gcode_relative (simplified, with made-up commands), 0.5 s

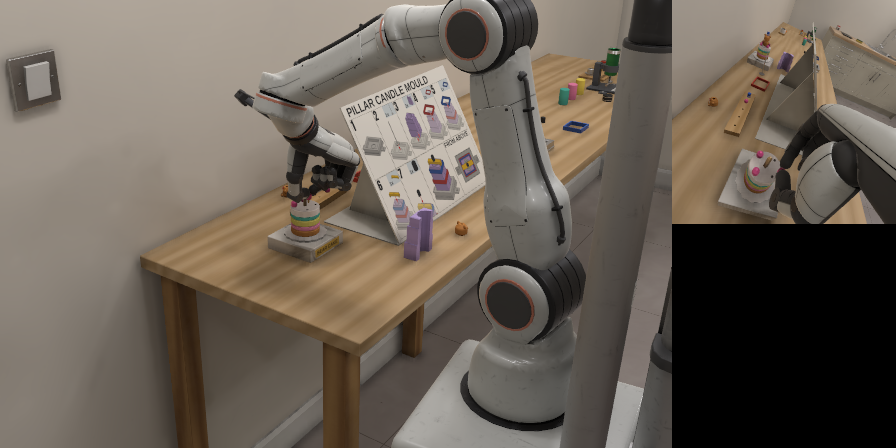R 568 -260 118, 21 -6 -98, -26 -96 0, 0, tips 24 52 154, 26 78 157, 10 62 97, -14 59 86, -30 57 78. Base. Camera -162 971 744, 43 -79 -43, -88 -48 0

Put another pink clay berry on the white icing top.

G91 G1 X2.8 Y-2.6 Z-7.5
